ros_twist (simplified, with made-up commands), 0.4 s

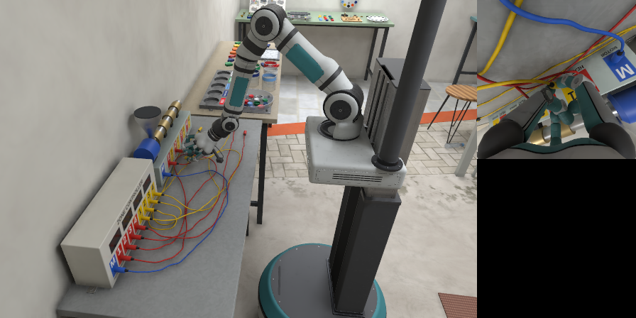R 632 -110 49, 69 2 -72, 72 2 69, 38, tips 0 28 100, 10 -1 144, 16 22 107, -17 21 107, -12 1 146. Base. Camera 290 1096 872, 9 -82 -56, -99 -11 0

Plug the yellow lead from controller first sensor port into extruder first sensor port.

twist: {linear: {x: 0.016, y: 0.007, z: -0.033}, angular: {x: 0.00, y: 0.02, z: -0.01}}
gripper: {position: 0.038}
thumb: {thumb_x: 0.000, thumb_y: 0.000, thumb_z: 0.000}
index: {index_x: 0.000, index_y: 0.000, index_z: 0.000}
middle: {middle_x: 0.000, middle_y: 0.000, middle_z: 0.000}
ring: {ring_x: 0.000, ring_y: 0.000, ring_z: 0.000}
little: {little_x: 0.000, little_y: 0.000, little_z: 0.000}
cmd_vel: {linear: {x: 0.000, y: 0.000}, angular: {z: 0.000}}
